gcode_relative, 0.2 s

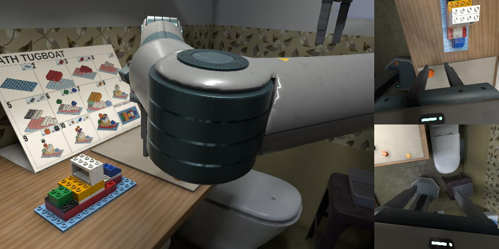R 407 -167 322, 0 0 -100, 0 -100 0, 128. L 476 481 80, 1 1 -100, 96 26 1, 51. Camera 32 829 385, 66 -65 -38, -68 -73 5

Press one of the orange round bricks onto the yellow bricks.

T2 G91 G1 X-10.3 Y-25.2 Z-10.6 A0.0 B0.1 C0.4 S50.9
